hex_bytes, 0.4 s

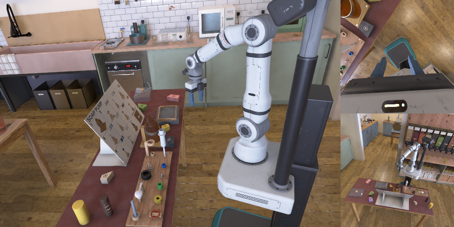R 88 596 1105, 1 100 0, 77 -1 63, 56. Base. Camera 850, -5 51 86, 100 9 0

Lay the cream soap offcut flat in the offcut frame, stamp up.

81727F8617FA809A3F7EB800800800
